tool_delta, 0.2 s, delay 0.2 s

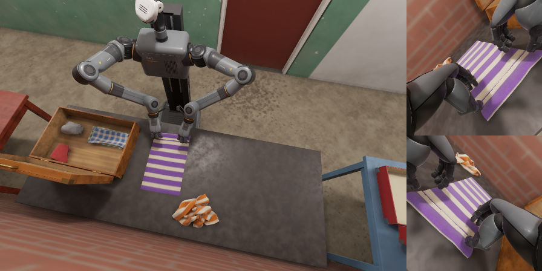R -254 1157 509, 0 100 -2, 7 -2 -100, 37, tips 17 20 123, 26 73 124, 6 73 125, -15 73 121. L -98 1157 486, 0 100 -2, 38 2 93, 37, tips 17 -20 123, 26 -73 124, 6 -73 124, -15 -73 121. Base. Camera 1999, 2 92 39, 100 -3 0

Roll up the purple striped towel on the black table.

R501496501492499500499t500500500i500500500m500500500r500500500 L501505501508499500499t500500500i500500500m500500500r500499500 B500500500
